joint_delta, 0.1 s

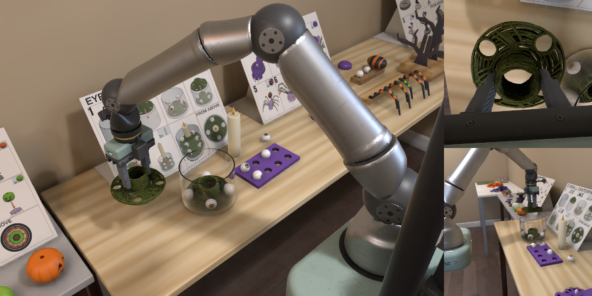R joints -23 36 12 87 -8 58 25, 534 297 146, 1 0 -100, 20 -98 0, 54. Torso joints 508. Base. Camera -197 608 788, 63 -50 -60, -64 -76 -4

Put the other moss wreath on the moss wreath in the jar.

R544435504574512495456490 B500500500
